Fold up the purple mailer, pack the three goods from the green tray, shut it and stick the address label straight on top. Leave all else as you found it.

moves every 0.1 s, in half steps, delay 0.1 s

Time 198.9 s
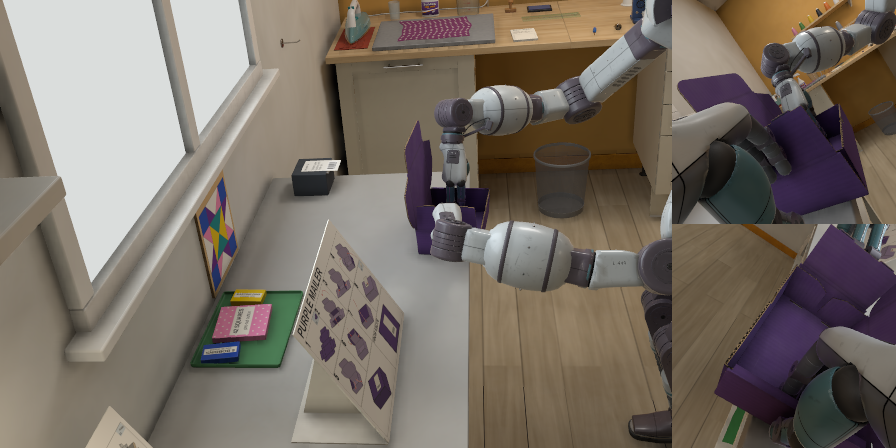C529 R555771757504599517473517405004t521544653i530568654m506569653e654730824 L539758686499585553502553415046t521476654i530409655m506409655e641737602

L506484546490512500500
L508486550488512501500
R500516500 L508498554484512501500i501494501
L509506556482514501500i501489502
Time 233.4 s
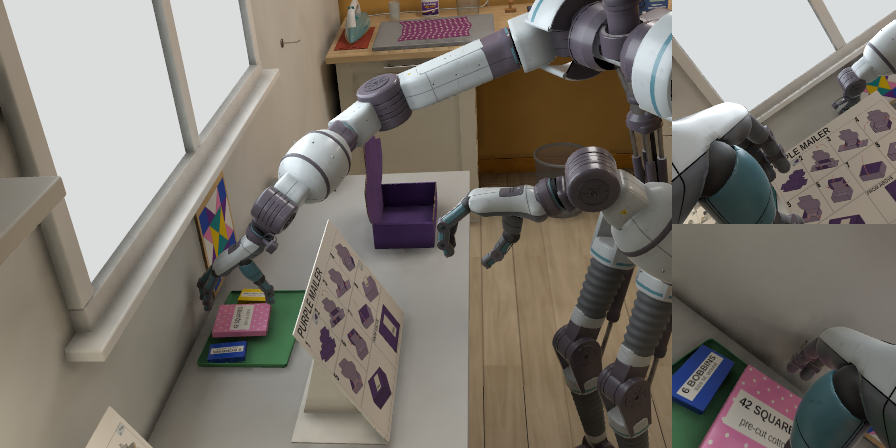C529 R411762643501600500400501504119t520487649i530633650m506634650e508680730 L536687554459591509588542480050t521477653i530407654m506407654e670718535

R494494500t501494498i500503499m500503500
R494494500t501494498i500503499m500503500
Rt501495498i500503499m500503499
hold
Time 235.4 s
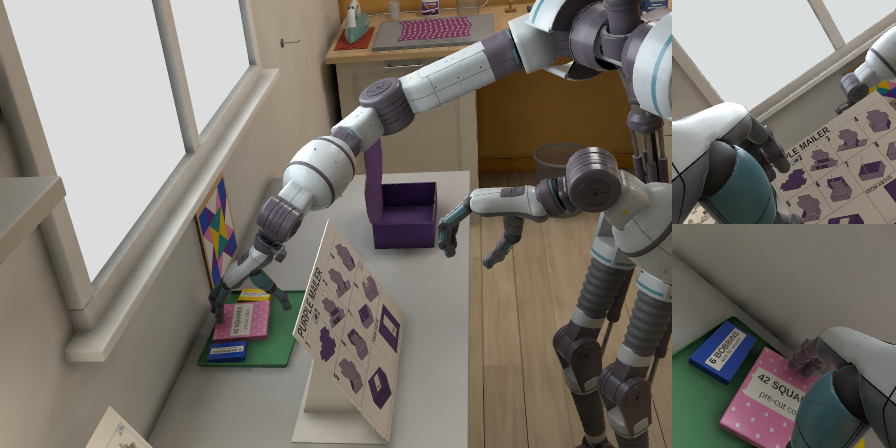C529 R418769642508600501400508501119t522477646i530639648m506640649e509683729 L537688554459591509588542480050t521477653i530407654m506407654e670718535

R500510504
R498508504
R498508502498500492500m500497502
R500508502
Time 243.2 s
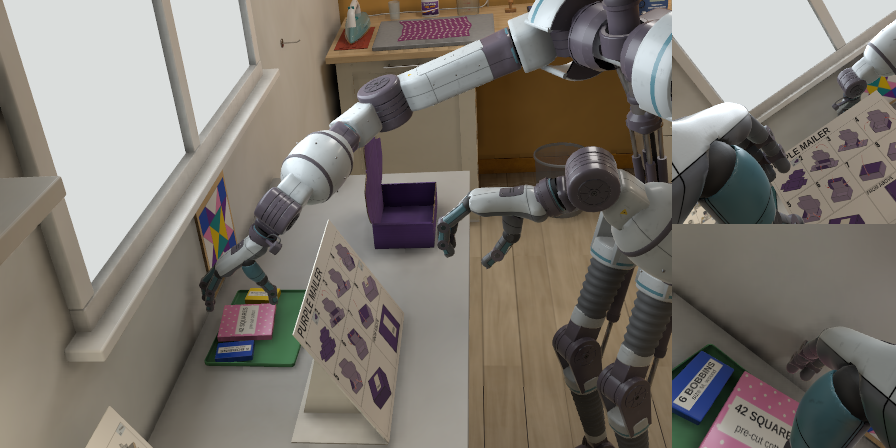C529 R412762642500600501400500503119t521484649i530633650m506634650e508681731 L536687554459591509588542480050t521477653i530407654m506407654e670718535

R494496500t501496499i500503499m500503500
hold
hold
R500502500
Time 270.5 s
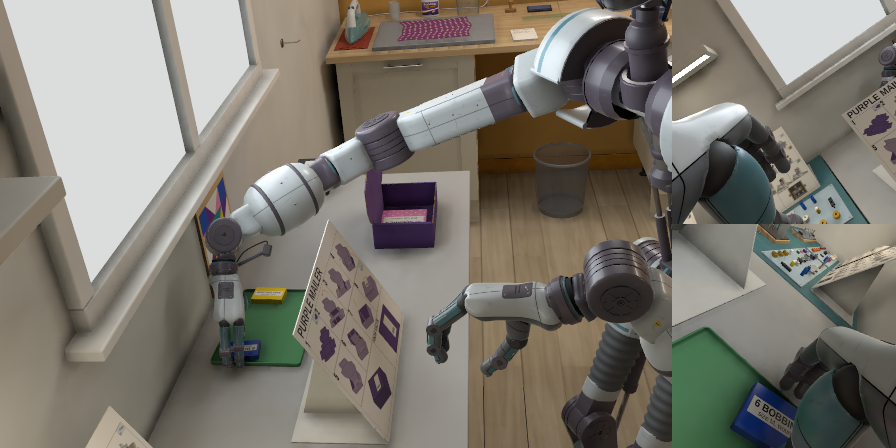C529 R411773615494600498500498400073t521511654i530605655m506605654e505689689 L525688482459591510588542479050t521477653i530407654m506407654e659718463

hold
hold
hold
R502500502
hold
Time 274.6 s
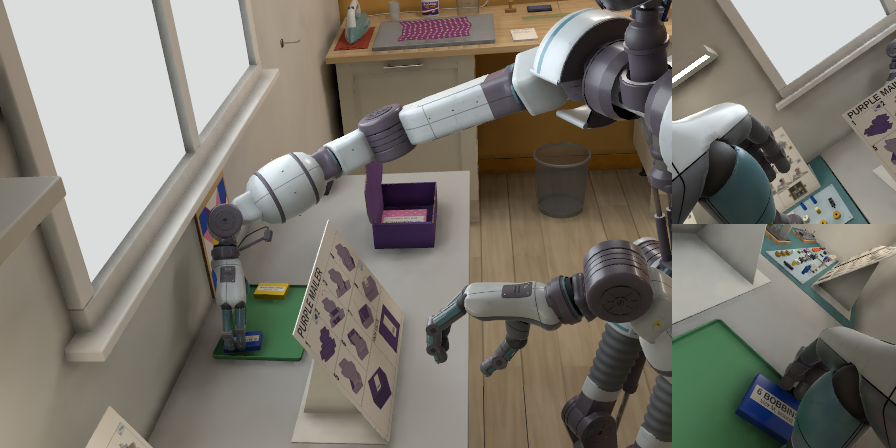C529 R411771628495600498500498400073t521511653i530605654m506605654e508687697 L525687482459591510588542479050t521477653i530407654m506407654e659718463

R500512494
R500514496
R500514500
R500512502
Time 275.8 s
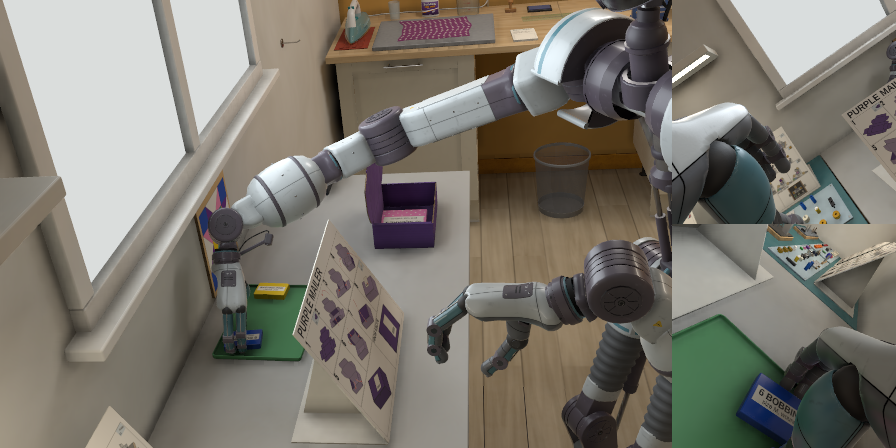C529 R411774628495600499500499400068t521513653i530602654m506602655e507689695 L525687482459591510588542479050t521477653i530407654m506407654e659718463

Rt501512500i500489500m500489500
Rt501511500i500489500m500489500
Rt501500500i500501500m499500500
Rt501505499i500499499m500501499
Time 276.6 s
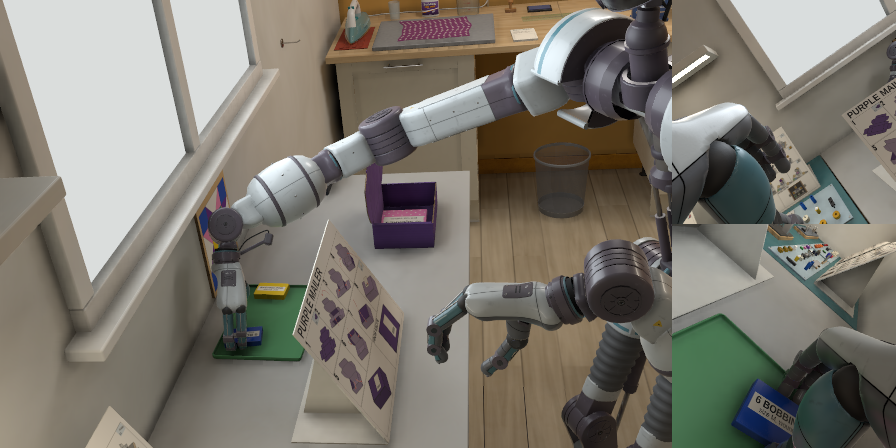C529 R411774628495600499500499400053t521518653i530591654m506592654e507689695 L525687482459591510588542479050t521477653i530407654m506407654e659718463

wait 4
R500506498
R500498498
R502488498
R502476500
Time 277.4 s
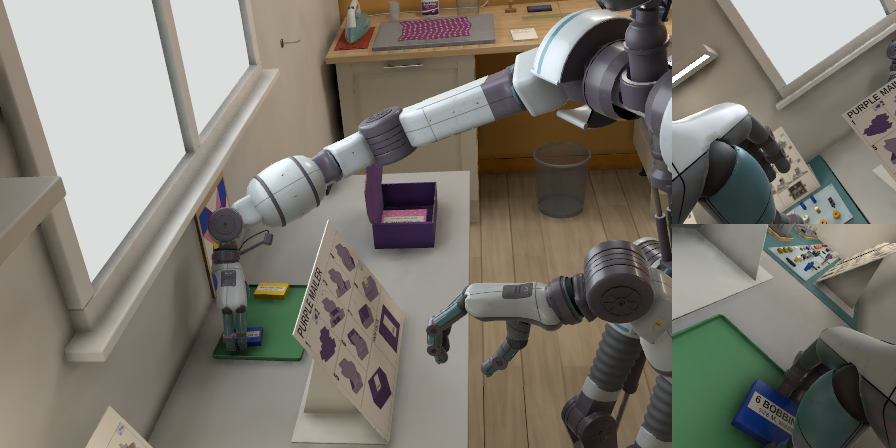C529 R411773628495600499500499400052t521519653i530591654m506591654e507689695 L525688482459591510588542479050t521477653i530407654m506407654e659718463

R502466500500500502500
R512460501500500504500
R522454501498500506500e514474553
R526454502499500508500
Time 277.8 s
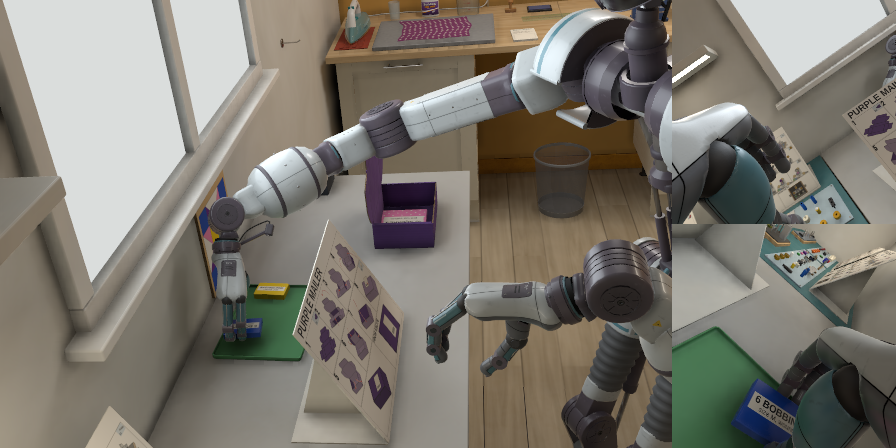C529 R413766627493600499500499400052t521519653i530591655m506591654e508686700 L525687482459591510588542479050t521477653i530407654m506407654e659718463

R526456500499500508500t500516499
R518474499
hold
R498502498500500500500
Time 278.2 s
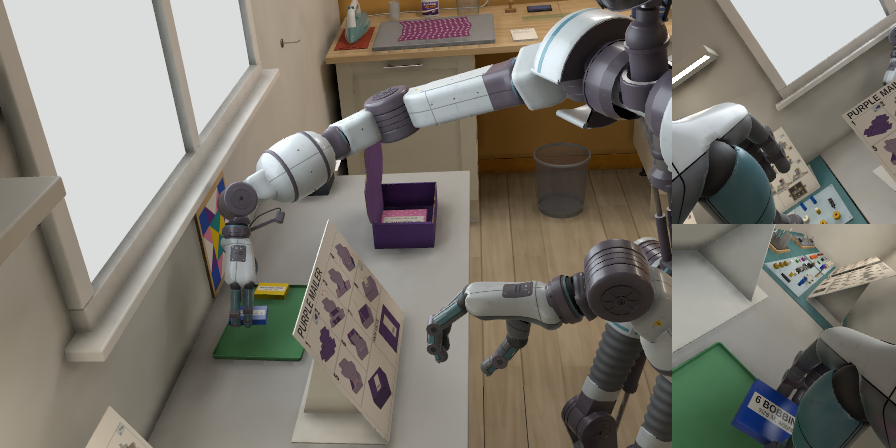C529 R417758628488599499500499400052t521519653i530591655m506591655e512681711 L525687482459591510588542479050t521477653i530407654m506407654e659718463

R498502498
hold
R506494506500502500500
R528472530498516498500
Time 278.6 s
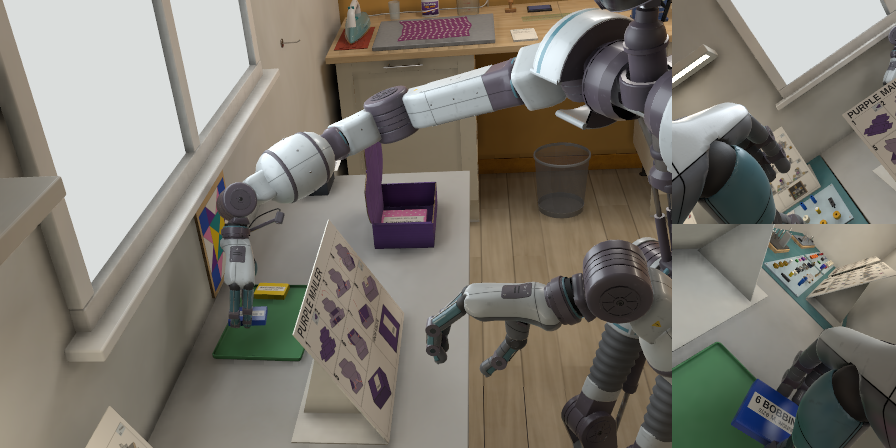C529 R416758627488599499500499400052t521519654i530591655m506591655e512681711 L524687482459591510588542479050t521477653i530407654m506407654e659718463

R554448559498532498500
R576448581498538498500
R588464586498538496500e580440621
R594478582498536496500e583436609
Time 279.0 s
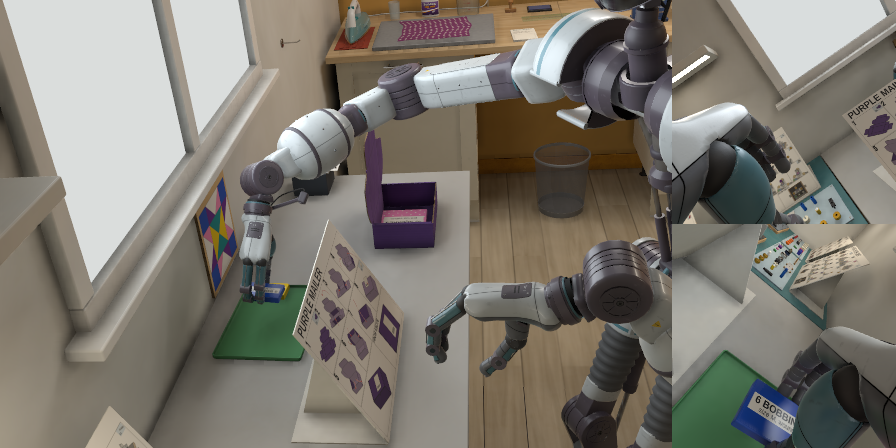C529 R429749640489599501478498403052t521519654i530591655m506591655e522674729 L525687482459591510588542479050t521477653i530407654m506407654e659718463

R595480574498534496500
R599482568498534496500
R605490565498534494500
R606488563498532496500
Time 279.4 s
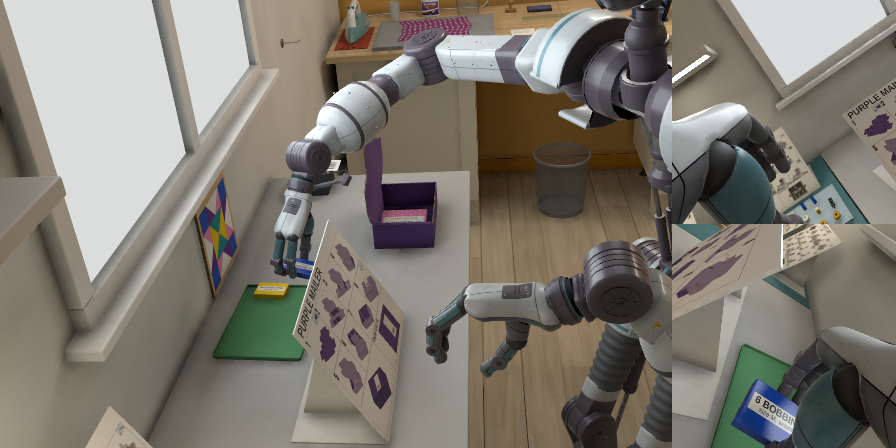C529 R449745656491600502453498412052t521519654i530591655m506591655e540661750 L524688482459591510588542479050t521477653i530407654m506407654e659718463

R606486561498532496500
R608490559500532496500
R608492557500532496500
R608492557500532496500e591432536
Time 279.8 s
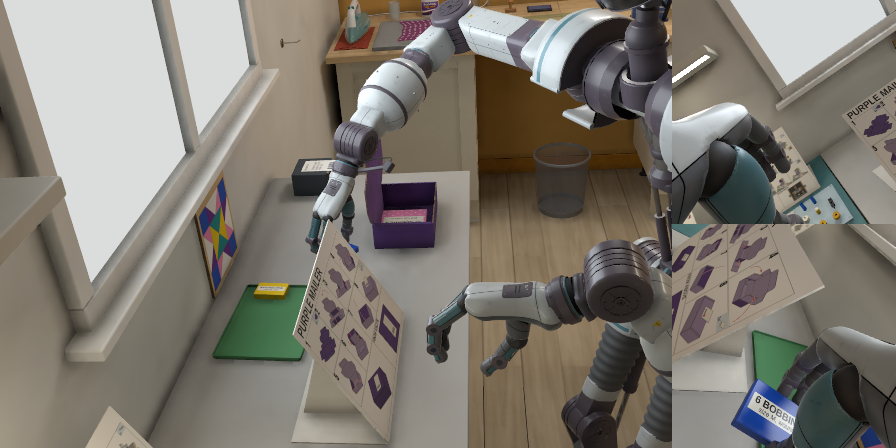C529 R473743669493600504433498426052t521519654i530591655m506591655e560646763 L525687482459591510588542479050t521477653i530407654m506407654e659718463

R608492559498534496500
R606494561498534496500
R603492567500534496500
R599498574500536496500
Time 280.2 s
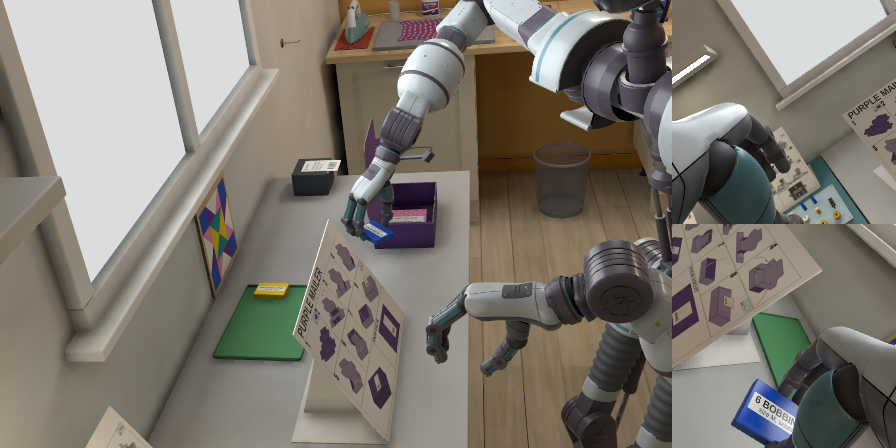C529 R496741682495600504417498444052t521519654i530591655m506591655e580631770 L525687482459591510588542479050t521477653i530407654m506407654e658718463

R592500580500538498500e615464514
R582504589500538498500e617474510
R573506597500540498500e614480502
R553516609500542498500e602486497
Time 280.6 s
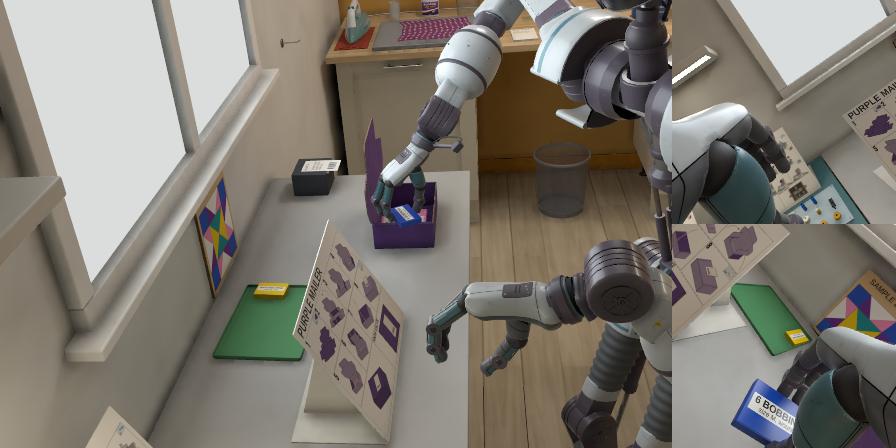C529 R513740697497600504406498466052t521519654i530591655m506591655e605623773 L525687482459591510588543479050t521477653i530407654m506407654e659718463

R532520614500540498500e584498494
R504526616502538500500e554510498
R481536609502538500500e522524503
R464554589502532500500
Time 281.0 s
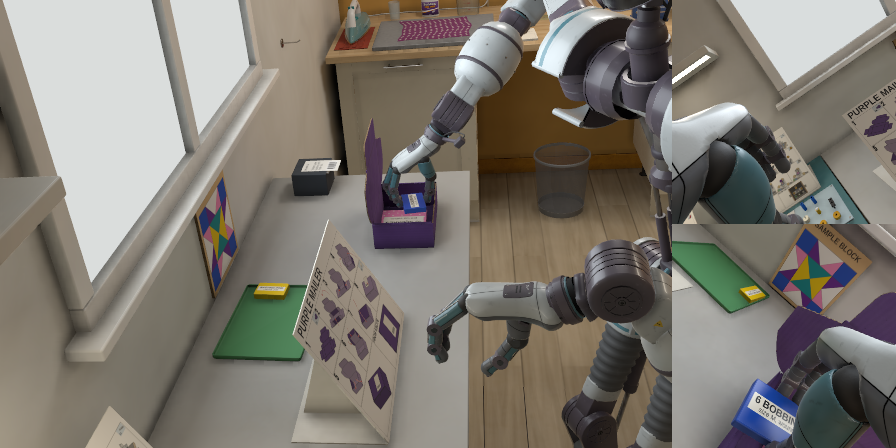C529 R521744721499600504400499496052t521519654i530591655m506591655e623622773 L525687482459591510588542479050t521477653i530407654m506407654e659718463

R458566563502524500500
R468570532502514502500
R487570509
R498558498
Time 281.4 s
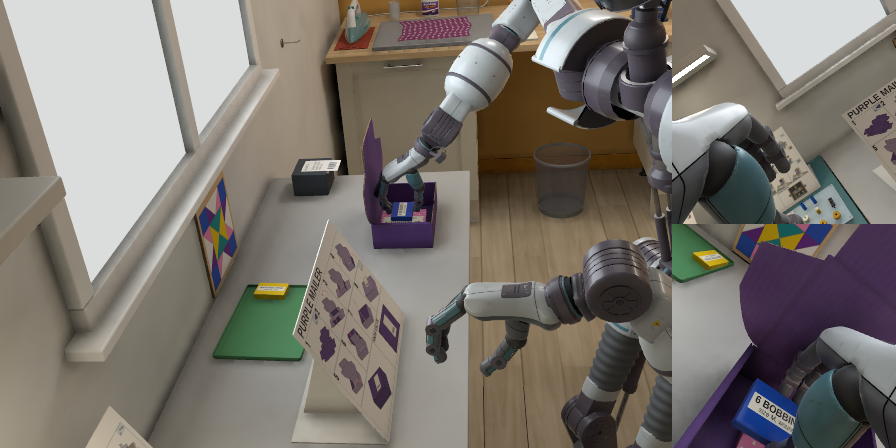C529 R514758735500600505401499514052t521519654i530591655m506591655e618632774 L524687482459591510588542479050t521477653i530407654m506407654e659718463

R500544496
R500532498
R500524500
R500512500
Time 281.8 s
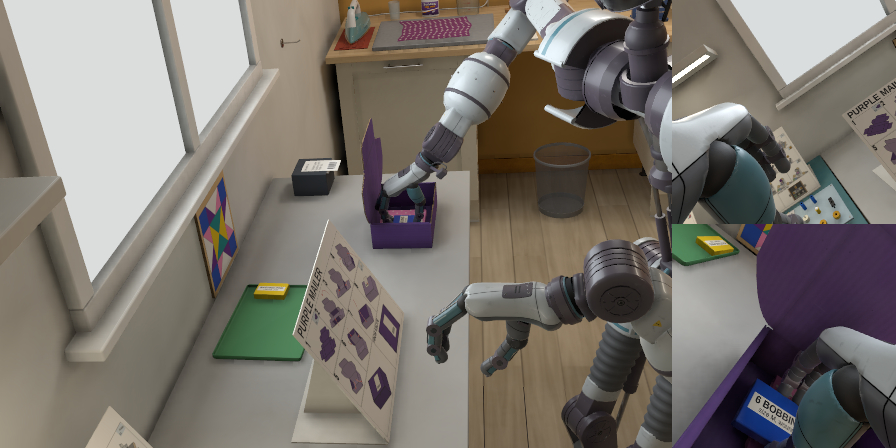C529 R514769735499600505401498514052t521519654i530591655m506591655e614639775 L525687482459591510588542479050t521477653i530407654m506407654e659718463

hold
R500500500
hold
Rt500512498i500493499m500496499
Rt500504500i500498500m500499500
Rt500499500i500501500m500501500
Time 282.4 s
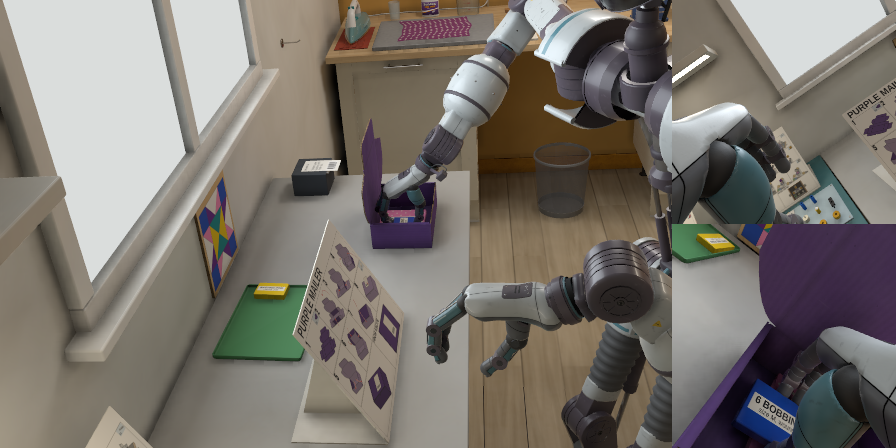C529 R514770735499600505401498514052t521519654i530591655m506591655e613640775 L525687482459591510588542479050t521477653i530407654m506407654e659718463

hold
Ri500501500m500501500
Rt500499500i500501500m500501500
Rt500497500i500503500m500504500
Rt500494500i500508500m500510500
Rt501493499i500508500m500512499
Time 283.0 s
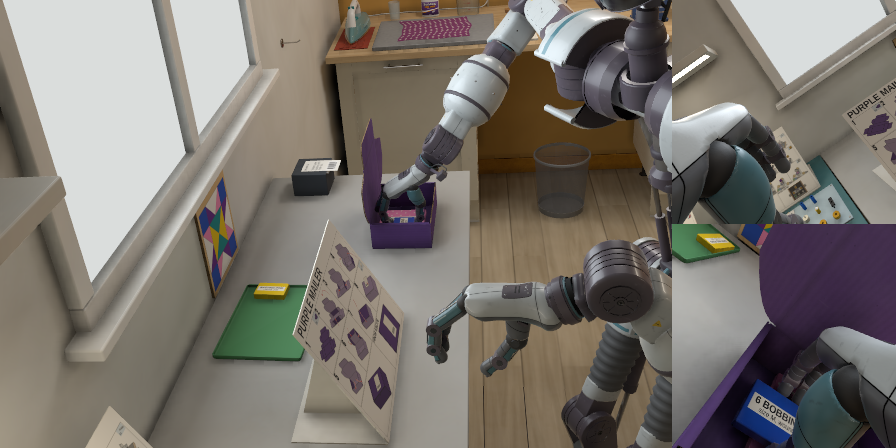C529 R514770735499600505401498514057t521516654i530594655m506593655e613640775 L525687482459591510588542479050t521477653i530407654m506407654e659718463

Rt501497500m500510499
Rt501501500m500506499
Rt500503500
Rm501500500
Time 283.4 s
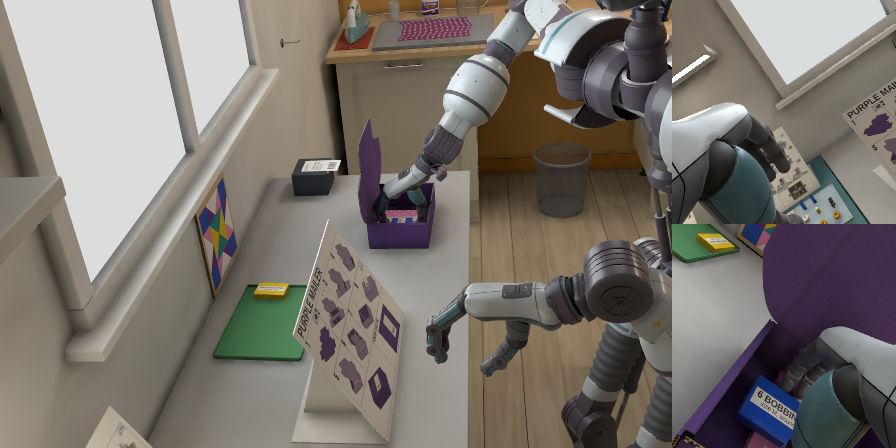C529 R514770735499600505401498514072t521511653i530602655m505605654e613640775 L525687482459591510588542479050t521477653i530407654m506407654e659718463

hold
R500498500t500501500m501498500
R500486500m500497500
R500468500
R500442500e528466498
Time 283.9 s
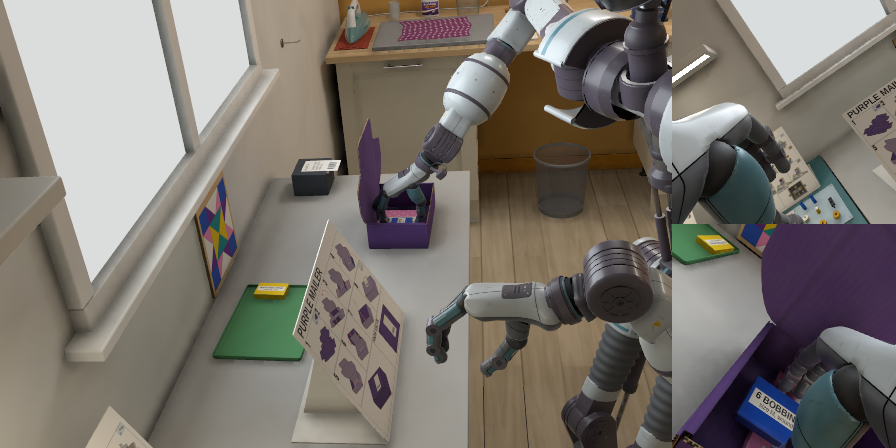C529 R514768735499600505401498514068t521514653i530602655m506604654e613639775 L525687482459591510588542479050t521477653i530407654m506407654e659718463

R502424498m500499501e534456496
R502414500e532448492
R500420498e528448492
R500450498
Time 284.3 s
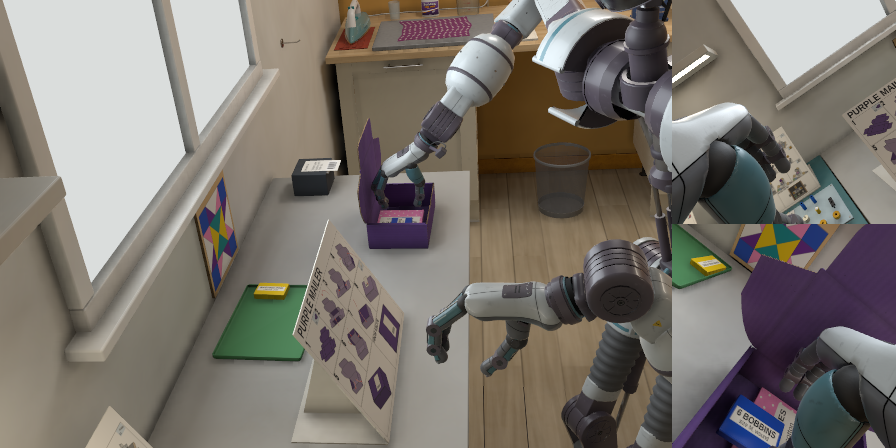C529 R514751735499600505401498514068t521514653i530602655m506602655e620630774 L525687482459591510588542479050t521477653i530407654m506407654e659718463

hold
hold
R498502502
hold
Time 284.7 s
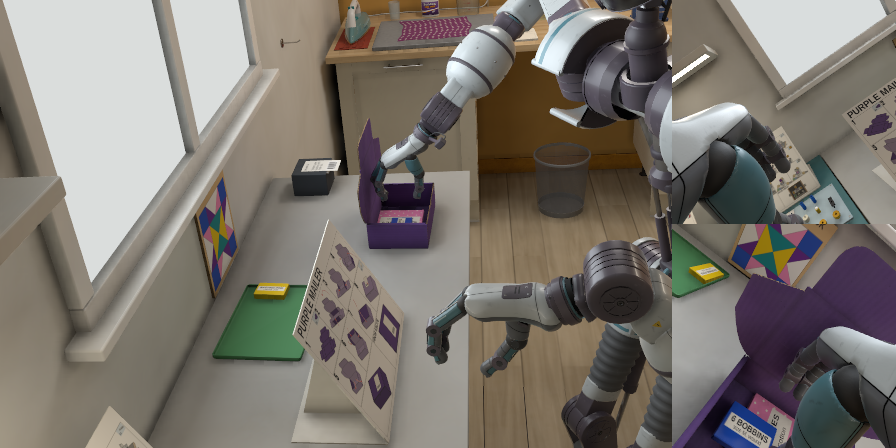C529 R514747735499600505401498514068t521514653i530602655m506602655e622626773 L525688482459591510588542479050t521477653i530407654m506407654e659718463

hold
R515488453498488500500t500496500i500504500m500503500
R528480404498476500500t500493500i500507500m500507500
R516488379498470500500t500490500i500510500m500510500
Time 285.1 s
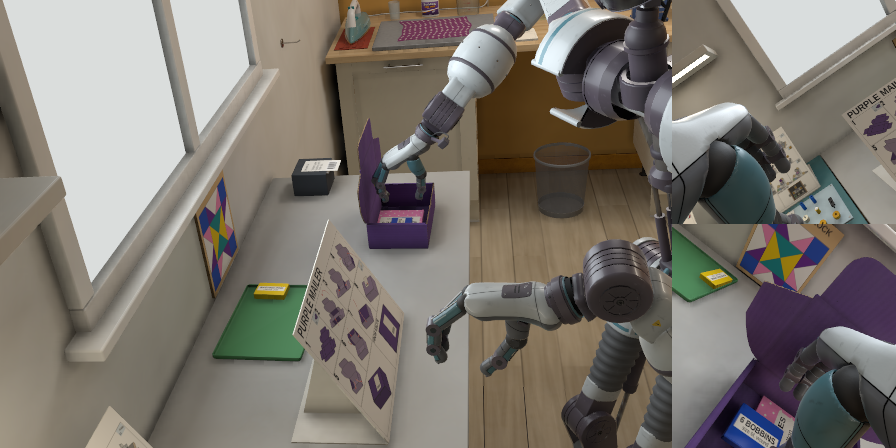C529 R516746728499600504400498508071t521513653i530604655m506604655e622625773 L525687482459591510588542479050t521477653i530407654m506407654e659718463

R492504376496468500500t500489500i500511500m500511500e438524506
R462514380494464500500e408532506
R440514390494462498500t500495500e388532501
R421512401496460498500
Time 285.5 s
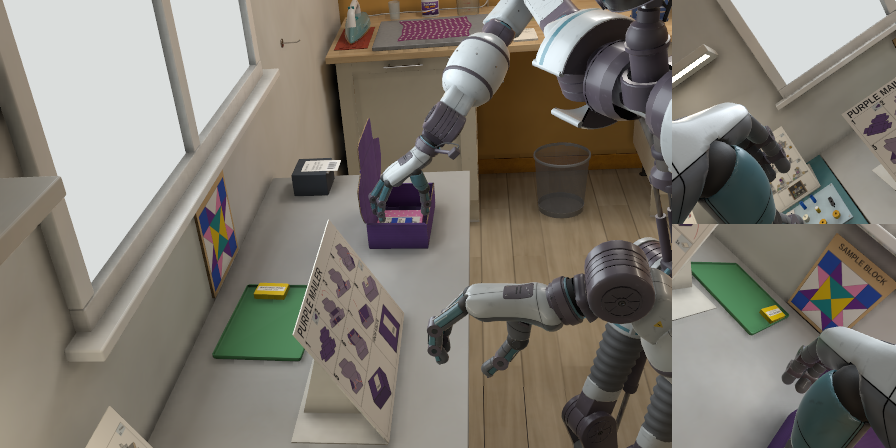C529 R512746703497600502401497484094t521501653i530616655m506615655e611629774 L525687482459591510588542479050t521477653i530407654m506407654e659718463

R406508412496462500500
R395506427496464500500
R388502437498466500500
R382500446498470502500
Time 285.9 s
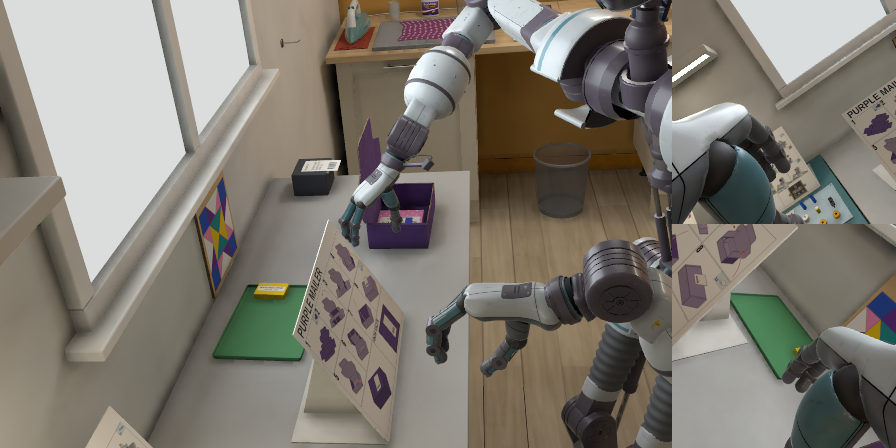C529 R491748685498600499410498457096t521499653i530616655m506616655e584635772 L525688482459591509588542479050t521477653i530407654m506407654e659717463

R381500452498472502500
R379500454498476502500
R379500454498478502500
R381500452500480502500
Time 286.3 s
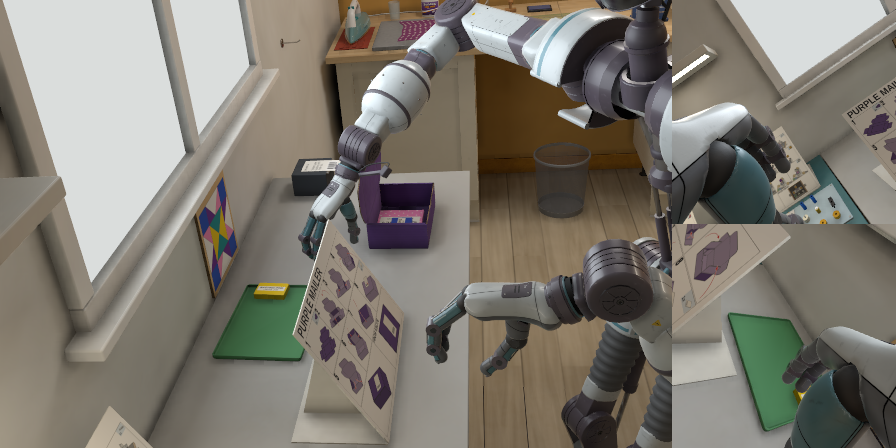C529 R466749674498600498420497440096t521499653i530616655m506616655e563645765 L525687482459591509588542479050t521477653i530407654m506407654e659717463

R382504448500484502500e408550444
R386510440502486502500e406546436
R389514433502488502500e407544428
R401526426502492500500
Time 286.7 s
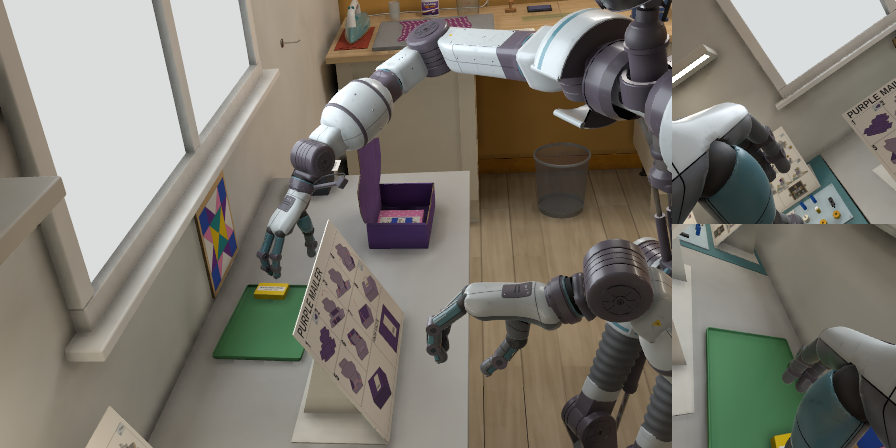C529 R441750662499600498428498431096t521499653i530616655m506616655e543656753 L525688482459591509588542479050t521477653i530407654m506407654e659718463

R411536422502494502500
R437562434502496502500
R463580452502496502500
R482580477
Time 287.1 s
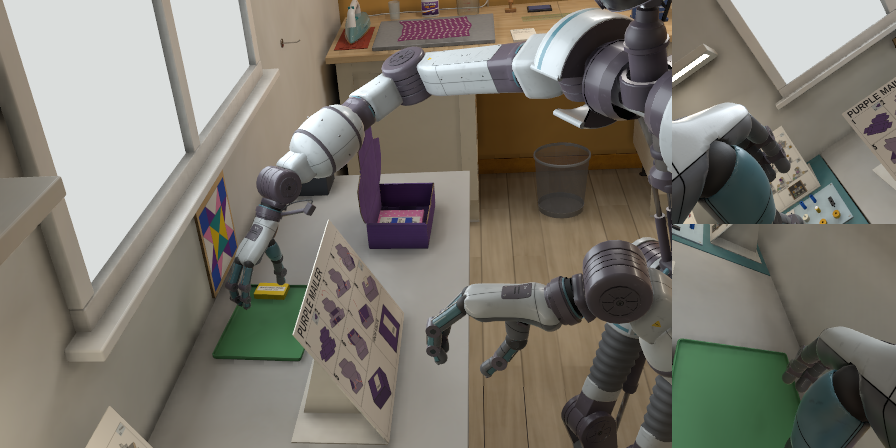C529 R424760647500600498431499427096t521500653i530616655m506616655e525667736 L524688482459591509588542479050t521477653i530407654m506407654e659718463

R498568494e488524477
R502548504e495512490
R502530504
R504520502
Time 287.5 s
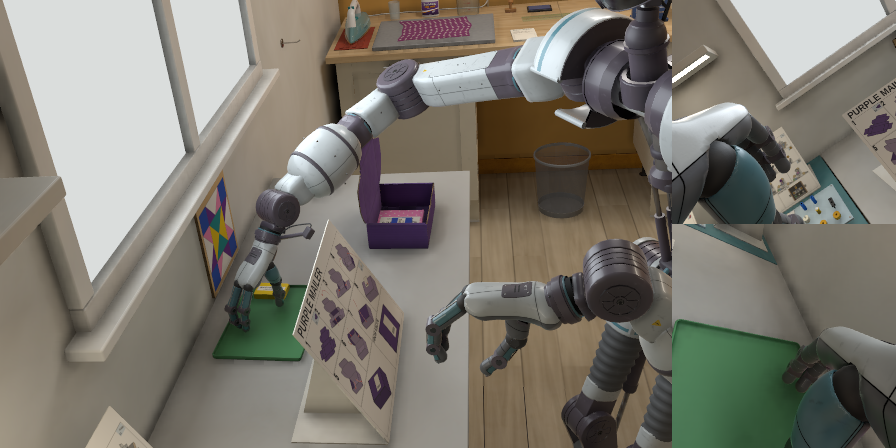C529 R422772646499600499432498427096t521500653i530616655m506616655e522673729 L525687482459591510588542479050t521477653i530407654m506407654e659717463

hold
hold
hold
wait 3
R500504500
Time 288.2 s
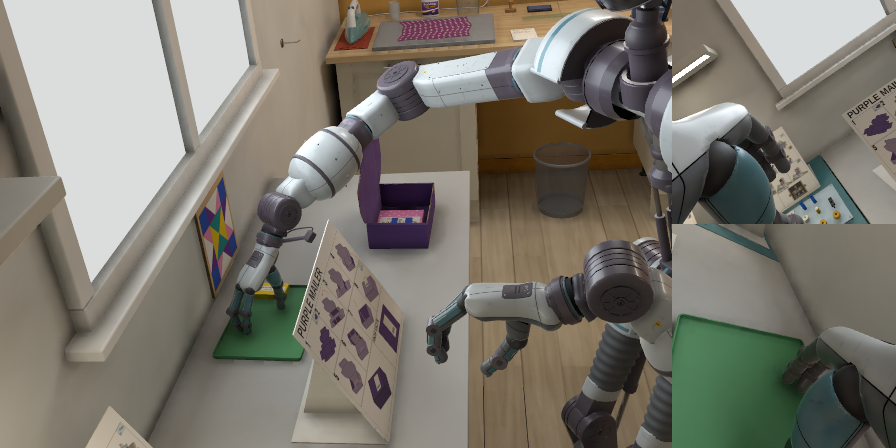C529 R423774646499600499432499427096t521499653i530616655m506616655e521674729 L525687482459591510588542479050t521477653i530407654m506407654e659718463

hold
R500506500
R494506498
R486506495498498500500
R479506491t500502500
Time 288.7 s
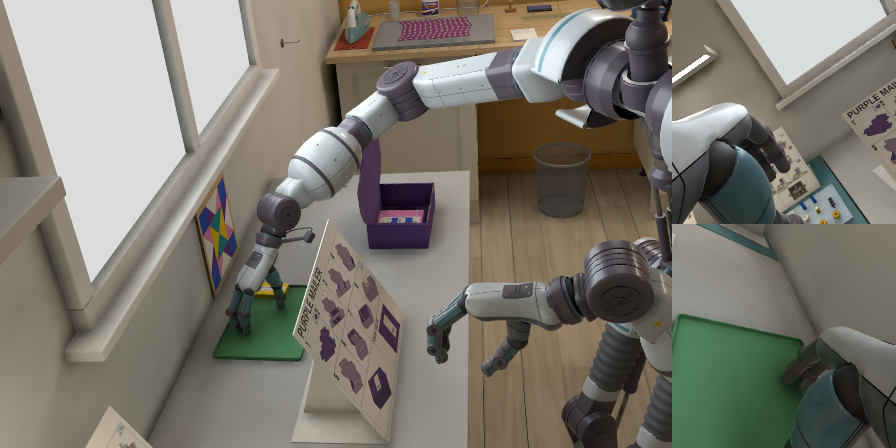C529 R422774645499600499432499427097t522498653i530616655m506615655e521674728 L525687482459591510588542479050t521477653i530407654m506407654e659718463

R477506490500498500500m499501500
R477506488t500504500
R475504490500498502500m499502500
R475504490500496502500t499504501
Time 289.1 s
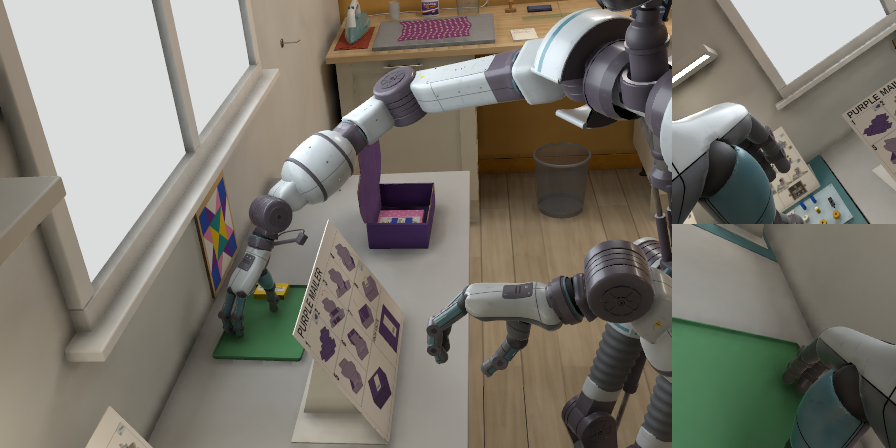C529 R418774643499600499433499426097t522498653i530616655m506615655e519676724 L525688482459591510588542479050t521477653i530407654m506407654e659718463

R477506489
R477506490498498500500m500501500
R477504489t499505501
R481504491500498502500t499505500
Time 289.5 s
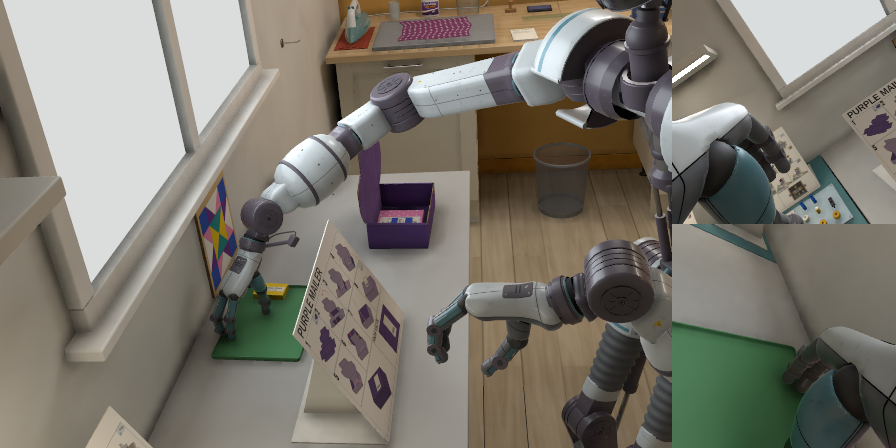C529 R414774641500600499434499425098t522498653i530616655m505616655e516678720 L525687482459591510588542479050t521477653i530407654m506407654e659718463

R490506495500498502500t499504500i500499500m500499500
Rt500506501i500497501m500498500
Rt500508501i500495500m500497500
Rt500506501i500497500m500498500
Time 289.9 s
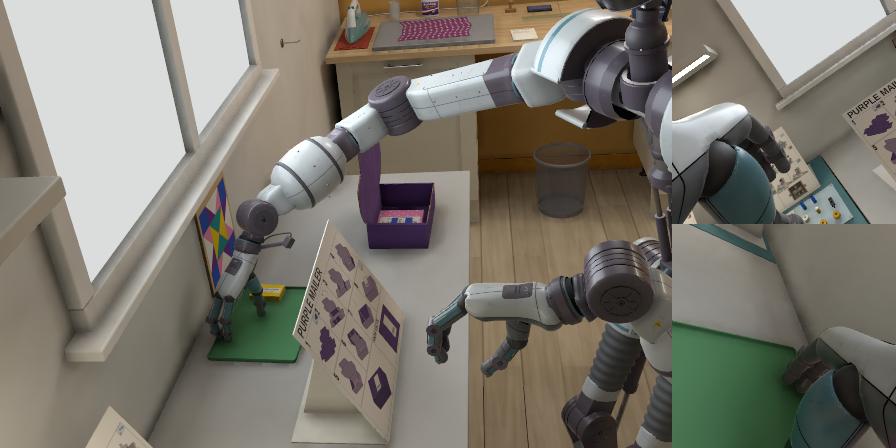C529 R411774640500600499435499424096t522499653i530615655m506616654e515679718 L525687482459591510588542479050t521477653i530407654m506407654e659718463

R496504498t500504500i500500499m501500500
R490500495t500499500i500505500m500503500
R484500493i500504500
R484500493t499497500
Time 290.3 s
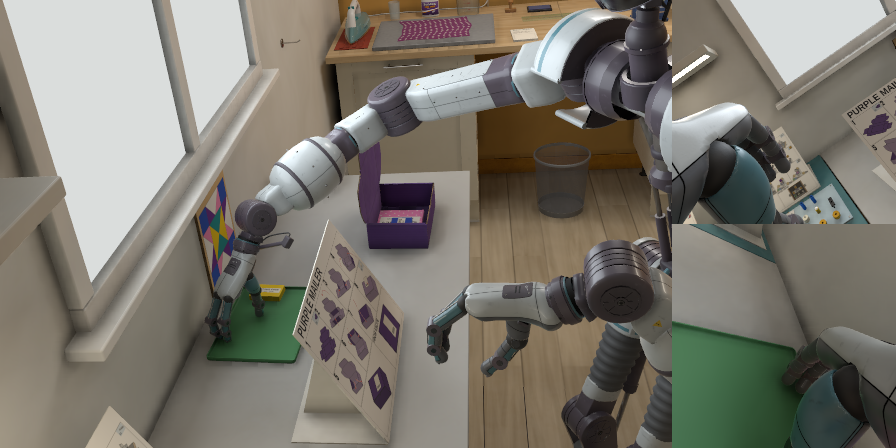C529 R410774640500600499435499424093t522501654i530615655m506615655e515679717 L525688482459591510588542479050t521477653i530407654m506407654e659718463

R492500497
hold
Rt500501500
R502500502
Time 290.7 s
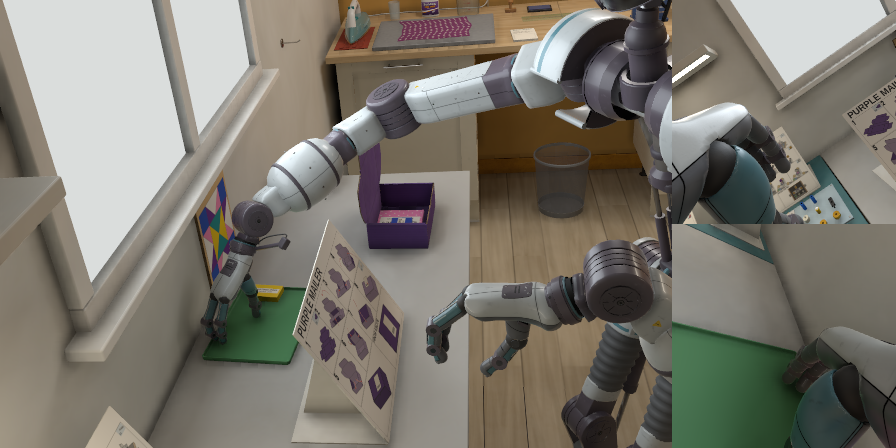C529 R408774639499600499435499424097t521499654i530616655m506616655e514680715 L525687482459591510588542479050t521477653i530407654m506407654e659718463

R506500504
R506498504
R496498498 L500500500
R484500493
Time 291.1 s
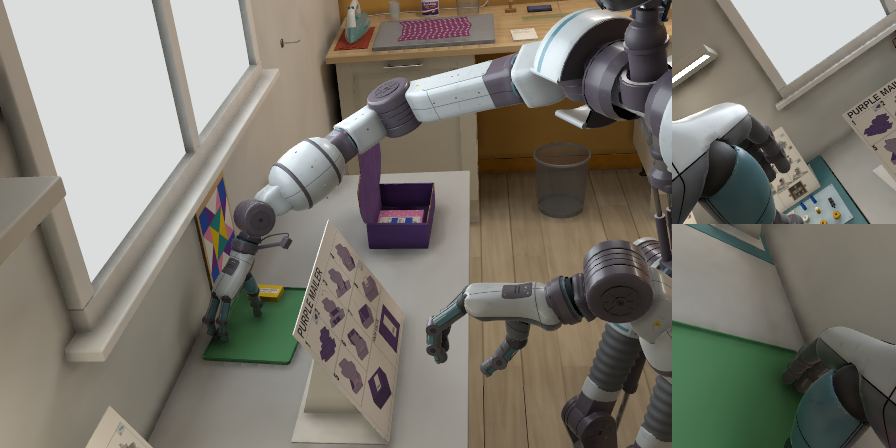C529 R409774640499600499435498424096t521500654i530616655m506617654e514679716 L525687482459591510588542479050t521477653i530407654m506407654e659718463

R477502490
R477502489
R477502489
R480500493
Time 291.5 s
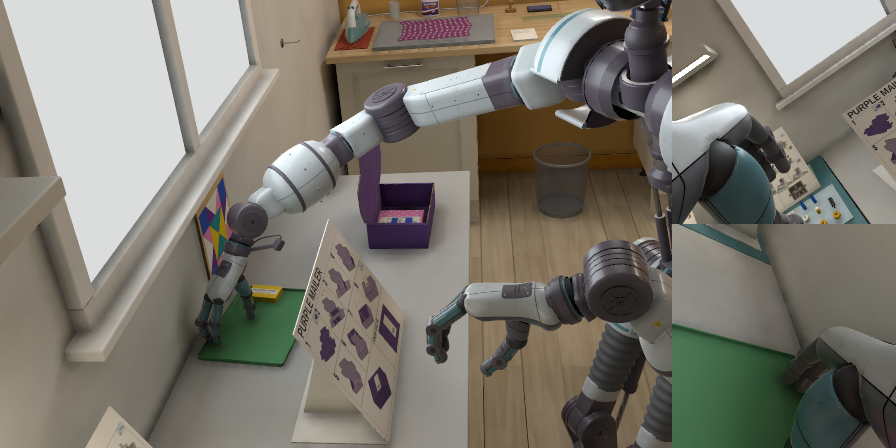C529 R405774638499600499435498424096t521500654i530616655m506616654e512681712 L525687482459591510588542479050t521477653i530407654m506407654e659718463

R490500495
R496500498
hold
hold
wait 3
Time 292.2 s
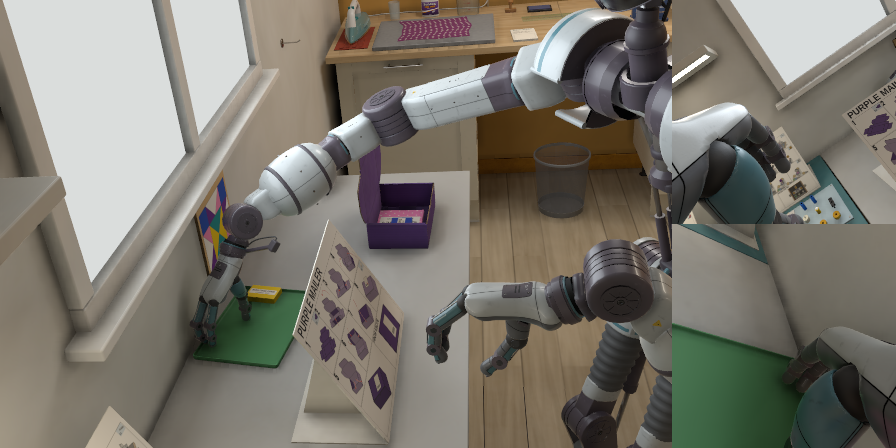C529 R403774637499600499435498424096t521500654i530616655m506616654e511682709 L525687482459591510588542479050t521477653i530407654m506407654e659718463

R498502500
Rm500499500
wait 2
R508486501
R516470505500502500500
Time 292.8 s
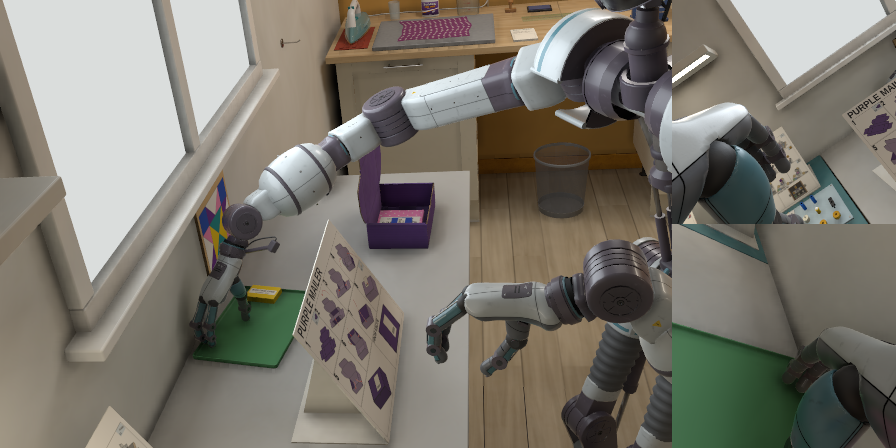C529 R402774637499600499435498424095t521500654i530616655m506616654e511682709 L525687482459591510588542479050t521477653i530407654m506407654e659718463

R525454514500510500500m500501500
R530452522500520500500
R528464534498534500500
R525486542498546498500e534488554
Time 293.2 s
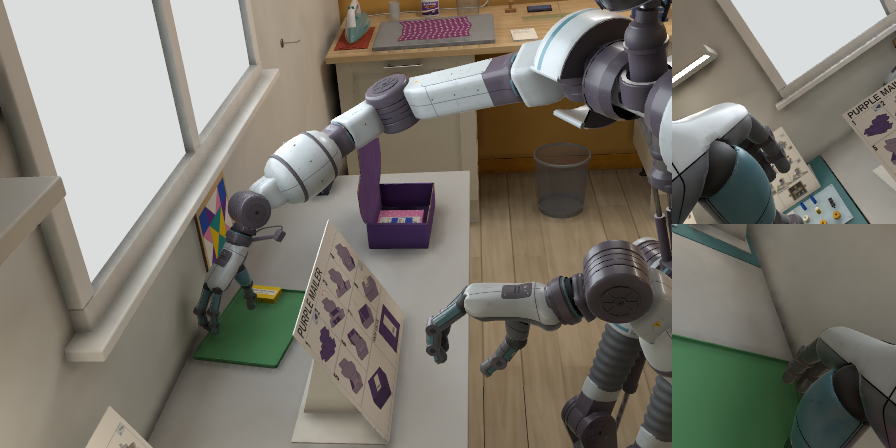C529 R407766639498600499430498429096t521500654i530616655m506616654e514675718 L525687482459591510588542479050t521477653i530407654m506407654e659718463

R521498547500552498500e537512546
R519498549500556498500e535512540
R520498553500558500500
R520498553500558500500
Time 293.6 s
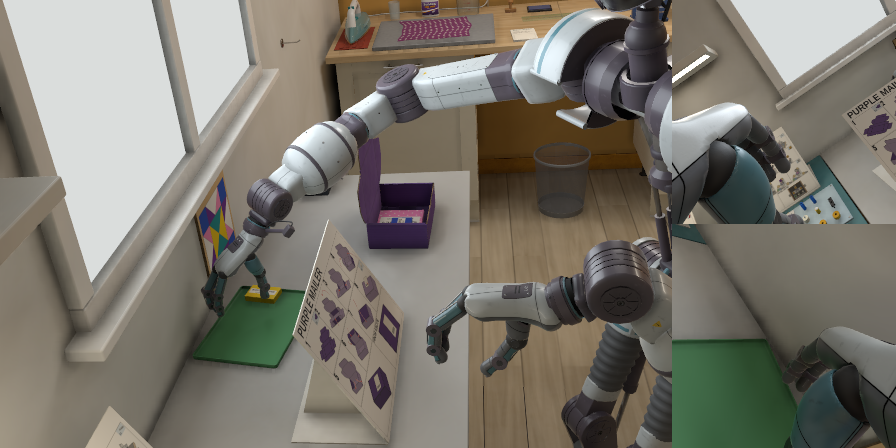C529 R412764649499600499409499459096t521500654i530616655m506616654e521675728 L525687482459591510588542479050t521477653i530407654m506407654e659718463

R522500553500560500500
R522498553500560500500
R522500555502560500500
R522500553502560498500e504500506
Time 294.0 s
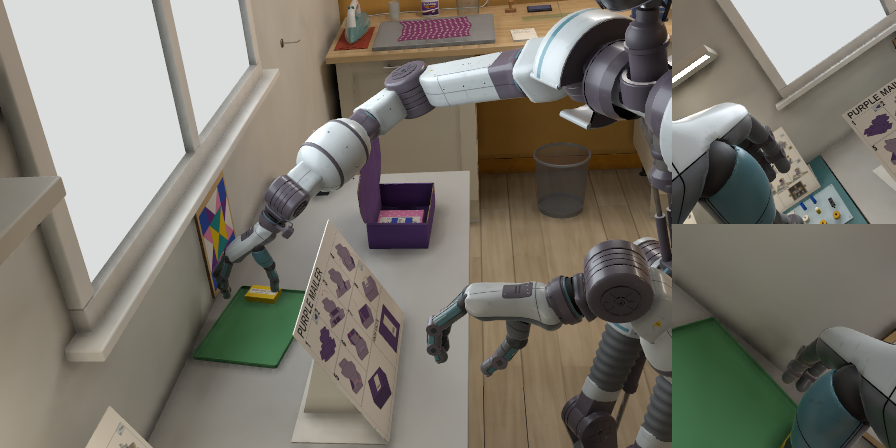C529 R416763661498600499400498502096t521500654i530616655m506616654e527675734 L525687482459591510588542479050t521477653i530407654m506407654e659718463

R517502539502544498500
R507500518502520498500
hold
hold
